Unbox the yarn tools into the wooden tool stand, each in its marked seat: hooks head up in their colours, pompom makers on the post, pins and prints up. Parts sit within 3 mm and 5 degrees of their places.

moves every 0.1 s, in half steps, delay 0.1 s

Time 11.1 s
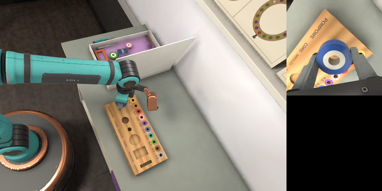C560 R512713352500600500515500599057

R497518498
R497530498
R498540499
R498544499
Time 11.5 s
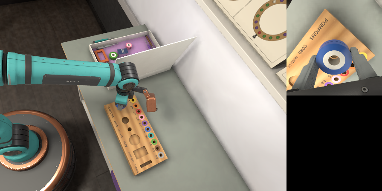C560 R512716352500600500515500599057

R498542499
R497538501
R497530501
R497524501
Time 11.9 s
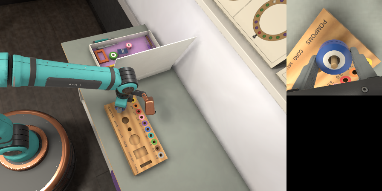C560 R512724352500600500515500599057

R498520499
R498522499
R498520499
R497518501
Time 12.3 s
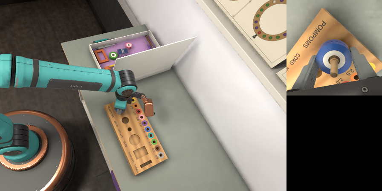C560 R512728352500600500515500599057

R497512501
R497508501
hold
hold
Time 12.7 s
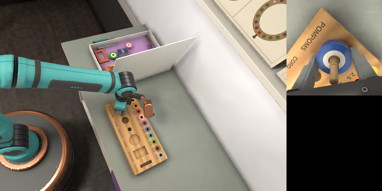C560 R512730352500600500515500599057

hold
R498498499500500500510
R498498499500500500508
hold
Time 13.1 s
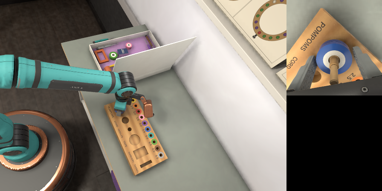C560 R512731352500600500515500599067

hold
R497494501
R497478501
R494460501501500498500
R471454508502500489500
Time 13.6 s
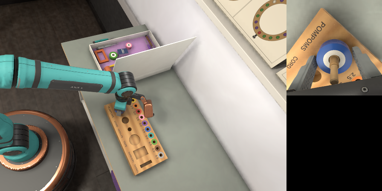C560 R512730352500600500515500599065

R444458517503500476500
R417470531505500465500
R402480543507500459500
R396486553507500455500
